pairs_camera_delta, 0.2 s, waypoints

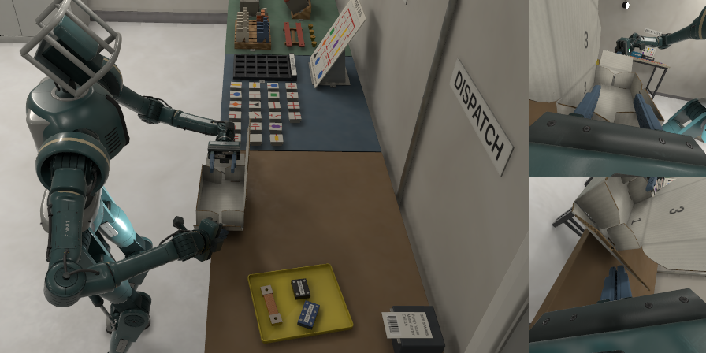R -123 169 1547, 41 -5 91, 36 -91 -22, 2. L -143 -26 1770, -1 67 -74, -100 -3 -1, 59. Base. Camera 2125, 3 -75 -66

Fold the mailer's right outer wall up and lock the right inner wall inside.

R: position x=+4 y=-20 z=+5 rotation rx=-6.4 ry=-0.7 rz=-11.0 grip=+21 | L: position x=+0 y=+7 z=+7 rotation rx=+0.4 ry=-0.2 rz=+0.5 grip=+1 | base forward=+0 left=+0 turn_left=+0.0
